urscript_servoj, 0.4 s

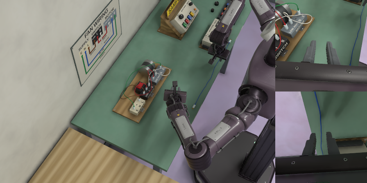R joints 116 38 -137 131 -74 -5 -94, 330 -264 58, -1 -34 -94, 100 -1 0, 22. L joints 90 75 -114 125 -18 10 -114, 440 96 130, 29 -78 -55, -94 -34 -1, 22. Torso joints 700. Base. Camera 88 1097 1667, 28 -48 -83, -88 -48 -2
servoj([2.0176, 0.6577, -2.3903, 2.2834, -1.2889, -0.0850, -1.6492]) # right
rq_move(203) # right
servoj([1.5639, 1.3017, -1.9858, 2.1745, -0.3120, 0.1767, -1.9941]) # left
rq_move(203) # left
set_torso([0.700])
set_base([0.000, 0.000, 0.0000])

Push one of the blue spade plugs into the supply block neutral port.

servoj([2.0170, 0.6586, -2.3913, 2.2846, -1.2880, -0.0874, -1.6487]) # right
servoj([1.8228, 1.0018, -1.9572, 2.1888, -0.8353, 0.2080, -1.8982]) # left
set_base([0.000, 0.000, 0.0002])
